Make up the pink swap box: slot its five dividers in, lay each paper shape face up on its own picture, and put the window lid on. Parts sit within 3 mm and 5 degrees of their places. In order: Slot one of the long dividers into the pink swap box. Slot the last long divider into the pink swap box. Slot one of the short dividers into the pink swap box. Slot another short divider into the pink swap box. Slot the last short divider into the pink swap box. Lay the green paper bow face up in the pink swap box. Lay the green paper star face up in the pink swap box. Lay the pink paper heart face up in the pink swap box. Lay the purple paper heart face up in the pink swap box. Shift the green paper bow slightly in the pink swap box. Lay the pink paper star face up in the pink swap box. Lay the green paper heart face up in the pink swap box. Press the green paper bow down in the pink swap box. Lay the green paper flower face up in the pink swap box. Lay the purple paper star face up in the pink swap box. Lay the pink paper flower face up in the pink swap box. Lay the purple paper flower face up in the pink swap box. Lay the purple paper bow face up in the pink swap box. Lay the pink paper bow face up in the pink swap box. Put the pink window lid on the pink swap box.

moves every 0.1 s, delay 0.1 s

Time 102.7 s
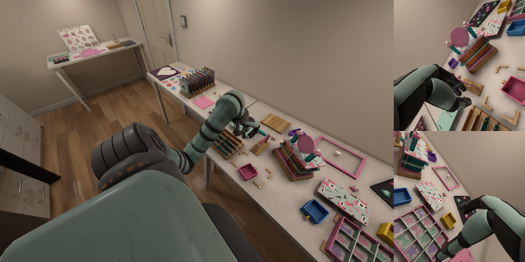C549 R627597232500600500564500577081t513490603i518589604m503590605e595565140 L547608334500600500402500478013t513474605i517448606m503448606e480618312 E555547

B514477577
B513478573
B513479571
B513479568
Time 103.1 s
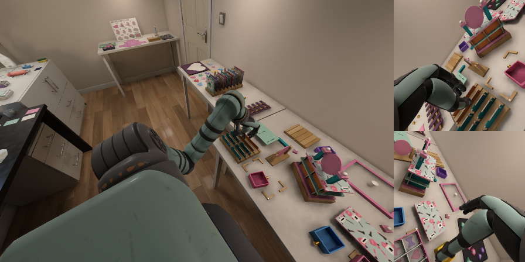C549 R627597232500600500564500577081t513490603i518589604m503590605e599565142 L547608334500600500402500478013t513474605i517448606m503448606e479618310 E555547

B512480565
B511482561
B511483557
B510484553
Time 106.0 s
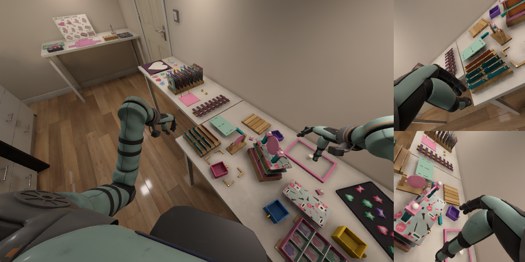C551 R587597320500600500492500600081t513490603i518589604m503590605e631564237 L458608337500600500446500416013t513474605i517448606m503448606e427617272 E510547

E336500
E348500
E365499
E387499
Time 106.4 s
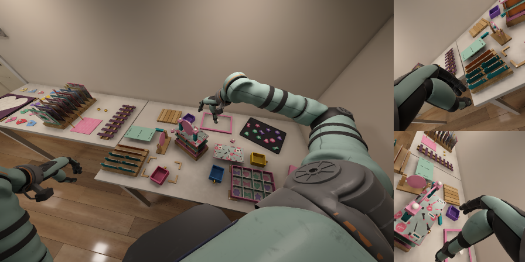C550 R504597355500600500428500569081t513490603i518589604m503590605e592565322 L396608282500600500516500401013t513474605i517448606m503448606e416617213 E469547

E413499
E442500
hold
hold
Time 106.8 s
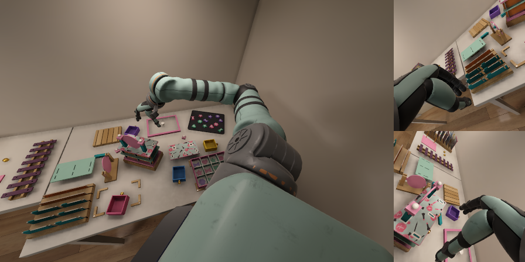C549 R450598346500600500406500533081t513490603i518589604m503590605e544565352 L383609234500600500556500417013t513474605i517448606m503448606e429618180 E444546

hold
hold
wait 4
Ri499500500m500490501
Ri497500500m500463490
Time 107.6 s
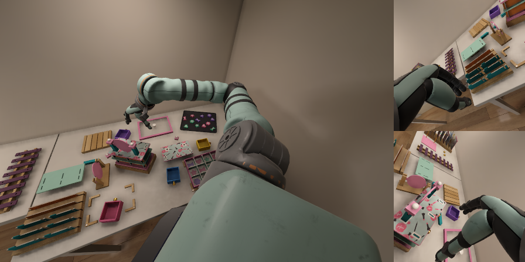C549 R445598343500600500404500528081t513490603i518589604m503590605e538565354 L383609229500600500559500419013t513474605i517448606m503448606e432618177 E441546

Ri496500500m501451469
Ri496500500m502463462
Rm501483471
hold
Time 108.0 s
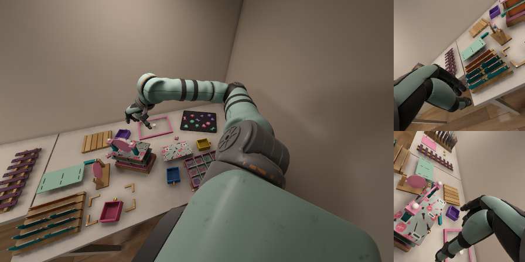C549 R445598343500600500404500528062t513490603i513588604m505539573e538565354 L383609229500600500559500419013t513474605i517448606m503448606e432618177 E441546

Rm500498494
Rm500500496
hold
R500499503500500501500e501506499
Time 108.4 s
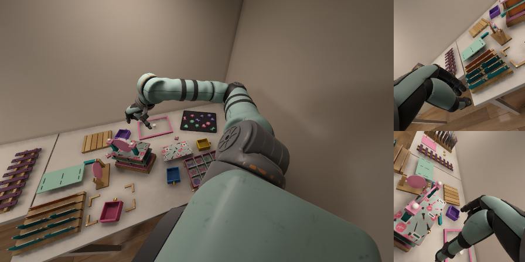C549 R445598343500600500404500528060t513489603i513588604m505536564e538565354 L383609229500600500559500419013t513474605i517448606m503448606e432618177 E441546

R500500509499500503500e503515496
R501502518499500504500e507525492
R507506530499502506500e512533487
R517512542498505506500e519540481
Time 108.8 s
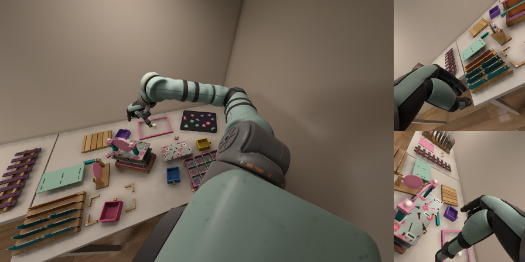C549 R445598348497600498404497528060t513489603i513588604m505537563e540571352 L383608229500600500559500419013t513474605i517448606m503448606e432618177 E441546

R533521553499508506500e525544473
R554530562500512504500e532544465
R578540564500516501500e537540459
R599547559500519498500e540534454
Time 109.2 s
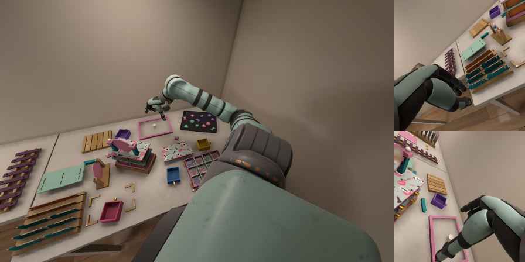C549 R458608371487599496409490539060t513489603i513588604m505537563e551589341 L383609229500600500559500419013t513474605i517448606m503448606e432618177 E441546

R614549547501520495500e539526452
R620545532501519493500e537517453
R611537516501517491500e531510458
R591526504501513491500e523505467
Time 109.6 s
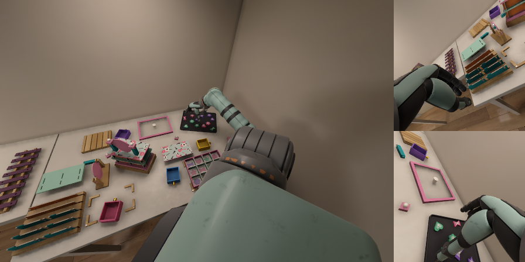C549 R512631393492600499425495566060t513489603i513588604m505537563e571602315 L382608229500600500559500419013t513474605i517448606m503448606e431618177 E441546

R561515499501509494500e515502478
R528506499e507500490
R507500499500501498500e502500498
hold
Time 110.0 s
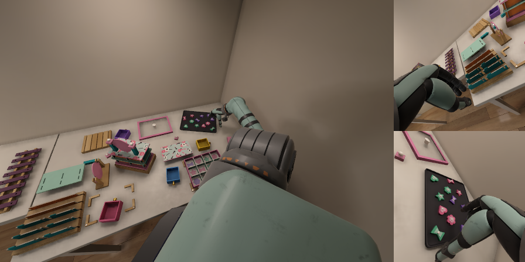C549 R534637393499600500432499573060t513489603i513588604m505537563e575602310 L382608229500600500559500419013t513474605i517448606m503448606e431618177 E441546

hold
hold
hold
hold
R499497499
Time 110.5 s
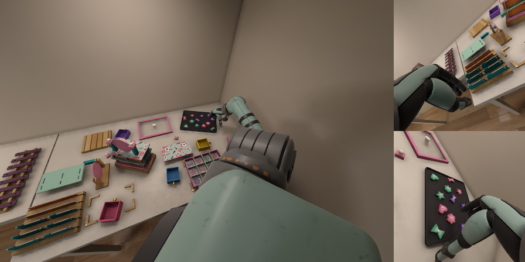C549 R534637393500600500432500573060t513489603i513588604m505537563e575602310 L382608229500600500559500419013t513474605i517448606m503448606e431618177 E441546

hold
R499498499
hold
hold
R500501499t500503501i500497501
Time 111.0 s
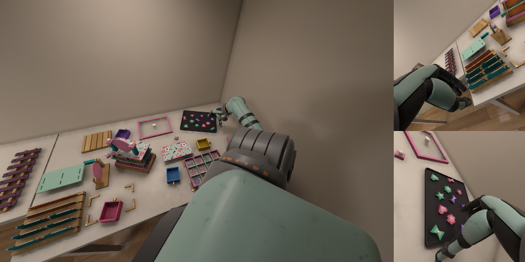C549 R534637393500600500432500573060t513489603i513588604m505537563e575602310 L382608229500600500559500419013t513474605i517448606m503448606e431618177 E441546

R500505499t500509501i500491501
R499510500t500511501i500488501
R499514500t500512500i500490500
R500512500t500511500
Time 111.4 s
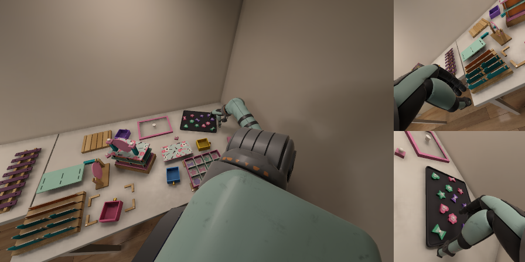C549 R534641394500600500432500573045t513499605i513576607m505537563e573604309 L382608229500600500559500419013t513474605i517448606m503448606e431618177 E441546

R500507500501500500500t500512500i500494499
Rt500513500i500491499
Rt500511500i500490500
Rt500510500i500488500
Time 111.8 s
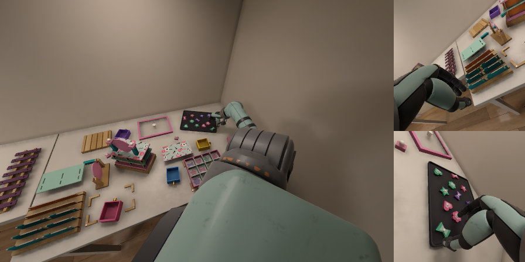C549 R534644394500600500432500573029t513511605i513569605m505537563e573605309 L382608229500600500559500419013t513474605i517448606m503448606e431618177 E441546

Rt500509500i500488500
Rt500509500i500489500
Rt500509498i501490498m500500499
Rt500501500i500498500
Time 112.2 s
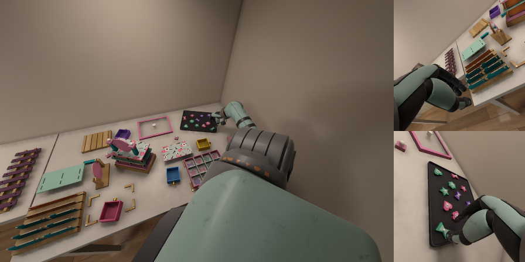C549 R534644394500600500432500573010t513523605i513555606m505537563e573605309 L382608229500600500559500419013t513474605i517448606m503448606e431618177 E441546

Rt500503499i500496499
Rt501515495i502484494m500500498
Rt500500501i500501500m500500501
Rt501505499i501496499m501500500
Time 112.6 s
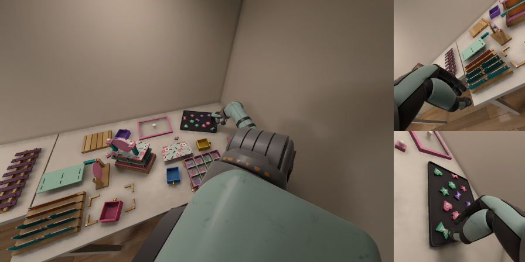C549 R534644394500600500432500573000t513530603i514546604m505537561e573605309 L382608229500600500559500419013t513474605i517448606m503448606e431618177 E441546

Rt499494502i498508503m500500501
Ri499506502
hold
hold
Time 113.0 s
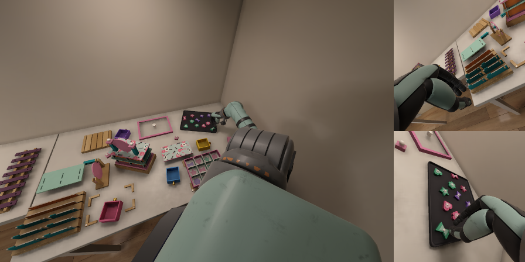C549 R534644394500600500432500573001t513529604i513549605m505537562e573605309 L382608229500600500559500419013t513474605i517448606m503448606e431618177 E441546

Rt500499500
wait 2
R500505499
R500512499
R500514498
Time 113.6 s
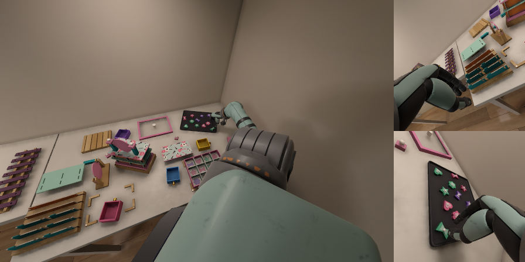C549 R534645394500600500432500574005t513527604i513552605m505537562e572605309 L382608229500600500559500419013t513474605i517448606m503448606e431618177 E441546

R500514498
R500510499
R500506499
hold
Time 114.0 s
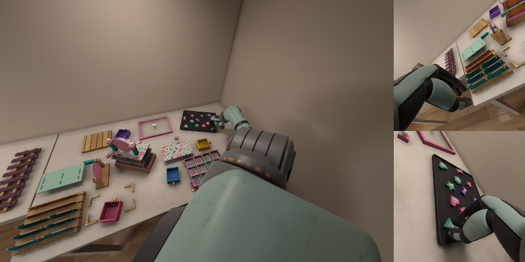C549 R534652394500600500432500573005t513527604i513552605m505537562e570607308 L382608229500600500559500419013t513474605i517448606m503448606e431618177 E441546

hold
R500498499t500503500i500497500
Rt500505500i500495500
Ri500494500
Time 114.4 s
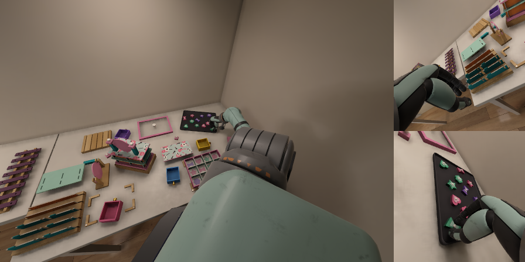C549 R534653394500600500432500573004t513527604i513551606m505537562e570607308 L382608229500600500559500419013t513474605i517448606m503448606e431618177 E441546

Rt500501500i500497500
Rt501504499i501495498m500500499
Rm500500497
Rt501507498i501494498
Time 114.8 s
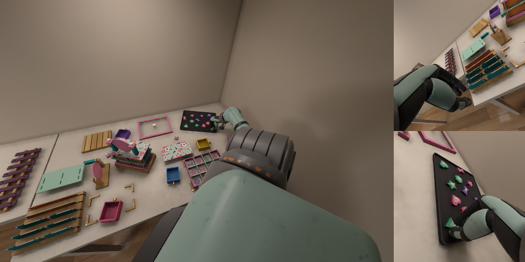C549 R534653394500600500432500573001t513529605i513548606m505537562e570608308 L382608229500600500559500419013t513474605i517448606m503448606e431618177 E441546

Rm500500497
hold
hold
R500494499
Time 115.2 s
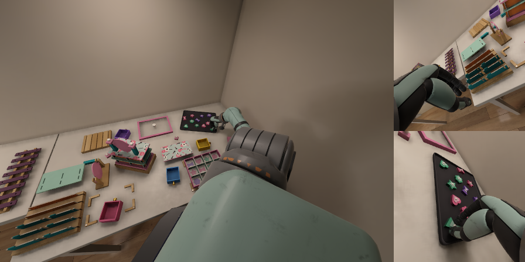C549 R534653394500600500432500573000t513530605i513548606m505537558e570607308 L382608229500600500559500419013t513474605i517448606m503448606e431618177 E441546

R500489499
R500483499
R500479499e504496501
R500482499
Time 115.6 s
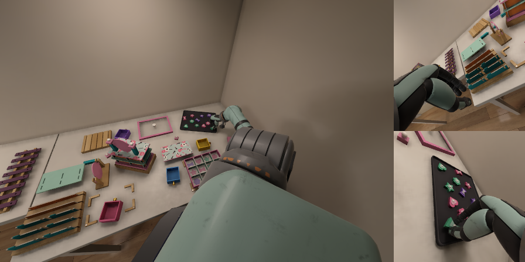C549 R534649394500600500432500574000t513530605i513548606m505537558e571606308 L382608229500600500559500419013t513474605i517448606m503448606e431618177 E441546

R500488499
R501493499
R501496499500501500500
hold
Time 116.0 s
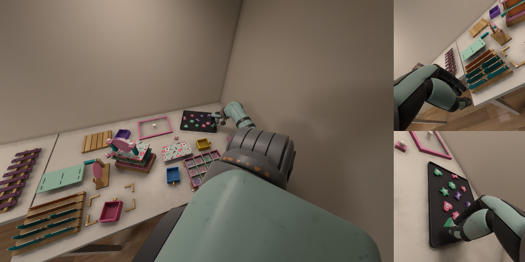C549 R534644394500600500432500574000t513530605i513548606m505537558e572605309 L382609229500600500559500419013t513474605i517448606m503448606e431618177 E441546

hold
R499493496500497500500
R498488492500493500500
R498483487500489500500
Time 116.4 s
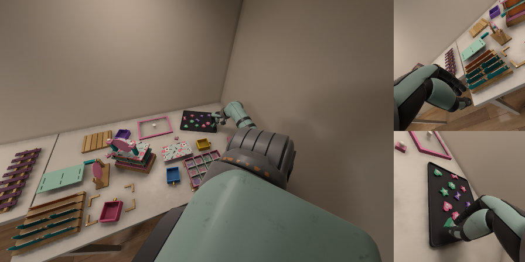C549 R533642393500600500430500572000t513530605i513548606m505537558e574604309 L382609229500600500559500419013t513474605i517448606m503448606e431618177 E441546

R498481483500485500500
R498487480500482500500
R497494479500481500500
R497497479500481500500
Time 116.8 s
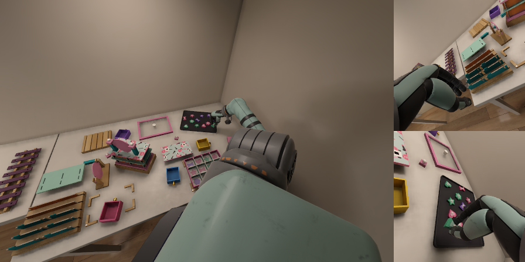C549 R532637387500600500417500556000t513530605i513548606m505537558e578601308 L382609229500600500559500419013t513474605i517448606m503448606e431618177 E441546

R497498479499481500500e504497497
R497498479499481500500
R497498480500481500500
R497498480500481501500
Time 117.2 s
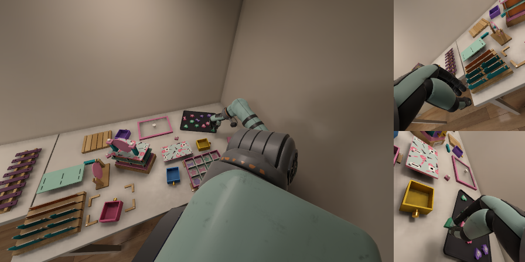C549 R531637378501600500405500530000t513530605i513548606m505537558e581599306 L382609229500600500559500419013t513474605i517448606m503448606e431618177 E441546

R497498479499481501500
R497499479499481500500
R496499479500481500500
R496498479500481500500
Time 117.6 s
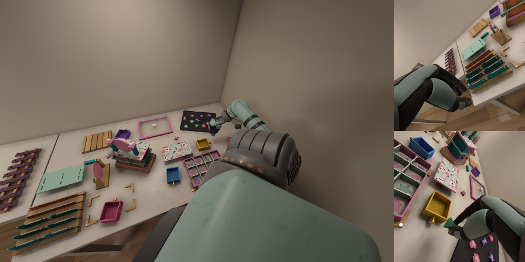C549 R529637369500600500400500501000t513530605i513548606m505537558e583597306 L382609229500600500559500419013t513474605i517448606m503448606e431618177 E441546

R497498480500481500500e502497502
R497498480499481500500e501498502
R497498479499481500500
R497498479500481500500
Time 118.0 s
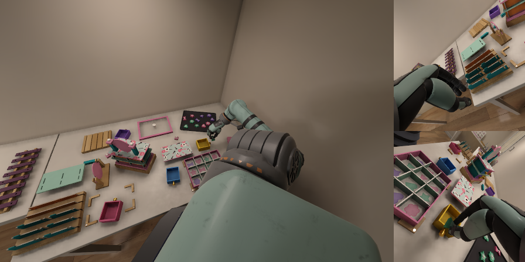C549 R528637360500600500404500472000t513530605i513548606m505537558e584595306 L382609229500600500559500419013t513474605i517448606m503448606e431618177 E441546

R497499480500481500500
R497498480500481500500
R497498479499481500500
R496498479499482500500
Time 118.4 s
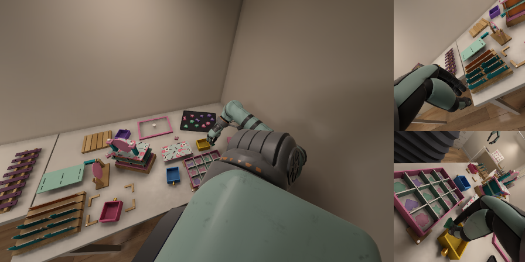C549 R526637350500600501419500442000t513530605i513548606m505537558e586592308 L382609229500600500559500419013t513474605i517448606m503448606e431618177 E441546

R497499480500482500500
R497499480500481500500e500497504
R497498479500481500500e499498505
R497498479500481500500e500497505
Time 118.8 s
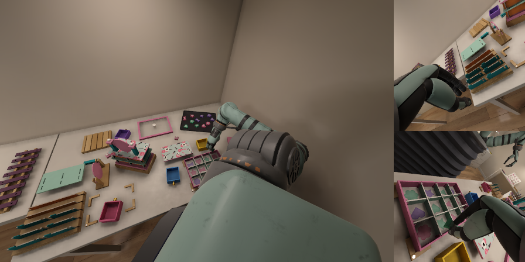C549 R525637343500600501436500423000t513530605i513548606m505537558e586591309 L382609229500600500559500419013t513474605i517448606m503448606e431618177 E441546

R496498479499481500500e499496506
R496498480499481500500
R497498480500481500500
R497498479500481500500
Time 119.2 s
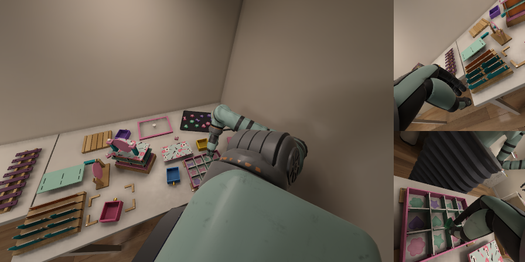C549 R523637333500600500465500406000t513530605i513548606m505537558e586589312 L382609229500600500559500419013t513474605i517448606m503448606e431618177 E441546

R497498479500482500500
R497499480500482500500
R497498480499481500500
R497498479499481500500e494501508
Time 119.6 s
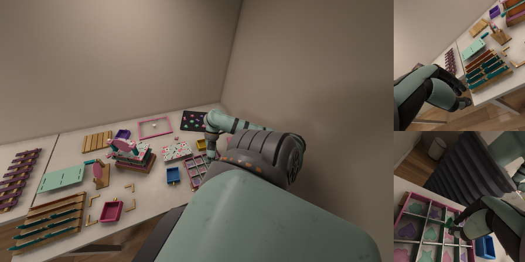C549 R522637325500600501489501401000t513530605i513548606m505537558e585588315 L382609229500600500559500419013t513474605i517448606m503448606e431618177 E441546

R497499479500481500500
R497499479500481500500
R497501480500482500500
R498508484500485500500
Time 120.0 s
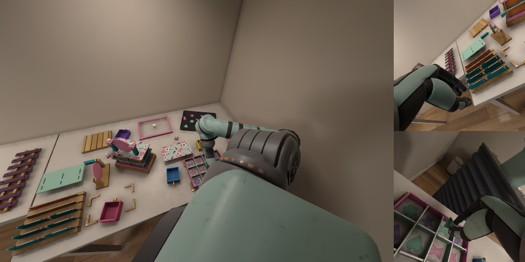C549 R521637316500600500519500402000t513530605i513548606m505537558e582588319 L382609229500600500559500419013t513474605i517448606m503448606e431618177 E441546

R498514488499489500500
R499514492499494500500
R500510496e498511492
R500504498
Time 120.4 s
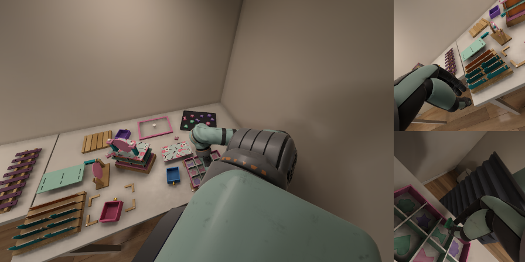C549 R520643311500600500536500407000t513530605i513548606m505537558e579592320 L382609229500600500559500419013t513474605i517448606m503448606e431618177 E441546

R501500499
hold
hold
hold
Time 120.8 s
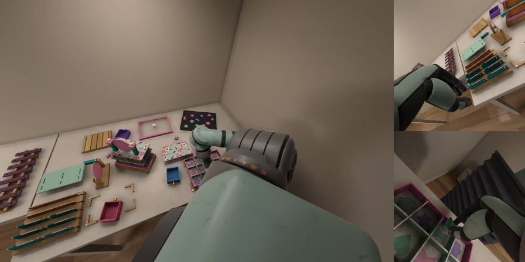C549 R520644310500600500536500407000t513530605i513548606m505537558e579593318 L382609229500600500559500419013t513474605i517448606m503448606e431618177 E441546

hold
R500499500
R501499500
R501499500
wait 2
R498501501
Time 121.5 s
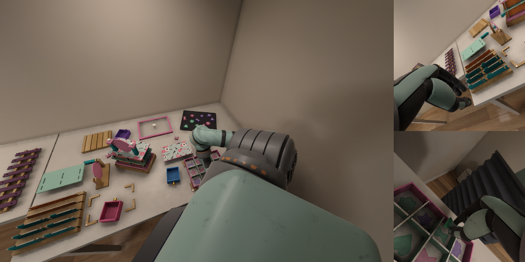C549 R520644311500600500536500407000t513530605i513548606m505537558e579593318 L382609229500600500559500419013t513474605i517448606m503448606e431618177 E441546

R496504502501501500500
R496507501
R498508500
R500509500
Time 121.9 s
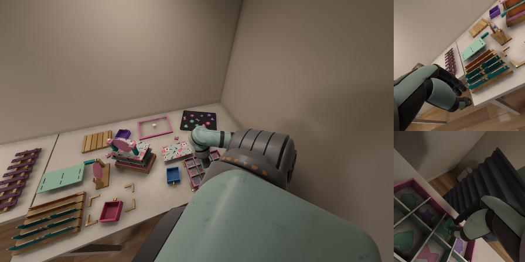C549 R519646311500600500535500406000t513530605i513548606m505537558e577595318 L382609229500600500559500419013t513474605i517448606m503448606e431618177 E441546

R501509499
R501505499
hold
hold
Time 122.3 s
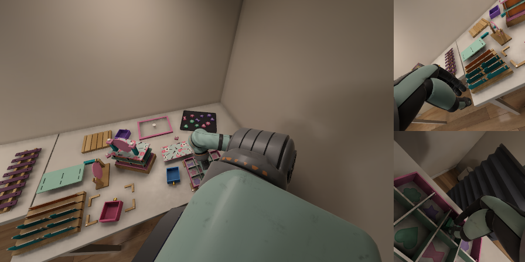C549 R519650312500600500535500406000t513530605i513548606m505537558e576597316 L382609229500600500559500419013t513474605i517448606m503448606e431618177 E441546

R500500499500501500500
R500502500
R500502500500501500500
R500502499500502500500t500504499i501496499m500500499
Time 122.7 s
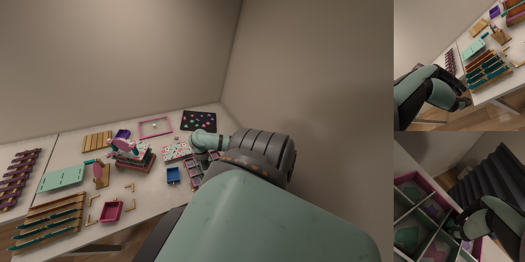C549 R518651312500600500534500406000t513530605i513548606m505537558e576598315 L382609229500600500559500419013t513474605i517448606m503448606e431618177 E441546

Rt500501500i500499500
Rt500499500i500501500m500500501
Rt500499500i500501500m500500501
Rt500498500i500502500
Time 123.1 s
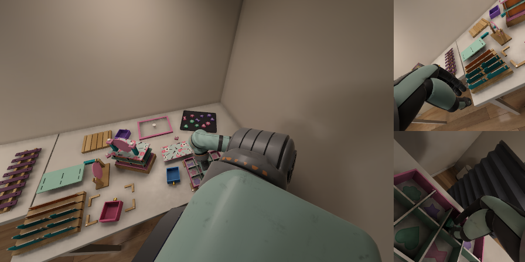C549 R518652312500600500533500405002t513528605i513549606m505537558e576599314 L382609229500600500559500419013t513474605i517448606m503448606e431618177 E441546

hold
hold
Ri499502500
Rt500498500
